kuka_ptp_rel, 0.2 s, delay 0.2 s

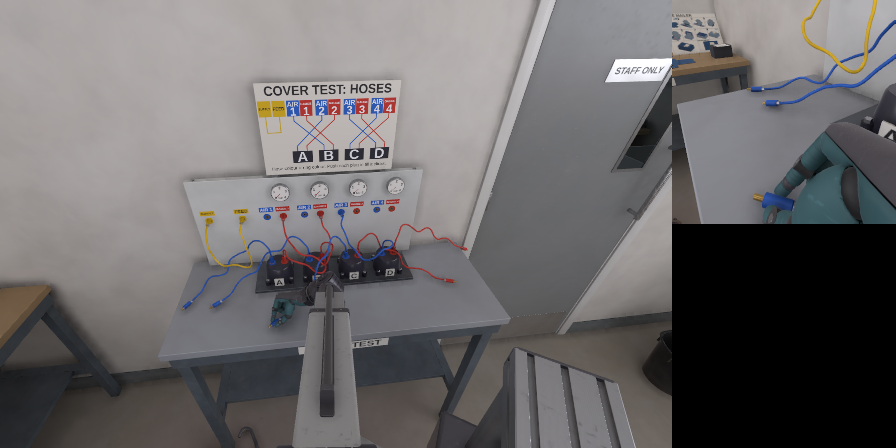R joints 64 71 77 55 -75 -50, 434 -378 874, 21 59 -78, 95 -31 3, 0, tips 16 37 122, 16 61 122, 7 32 75, -8 28 67, -16 30 58. Torso joints 699. Base. Head -64 35. Camera -9 90 1696, 35 -74 -58, -90 -43 0

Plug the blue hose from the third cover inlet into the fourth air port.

PTP_REL {A1 -0.01, A2 0.29, A3 -1.3, A4 -0.06, A5 -0.16, A6 0.25}
GRIP(0.5)
SET_thumb({thumb_x 0.9, thumb_y 6.7, thumb_z -3.7})
SET_index({index_x 1.2, index_y -6.7, index_z -3.1})
SET_middle({middle_x 0.0, middle_y 1.0, middle_z -0.8})
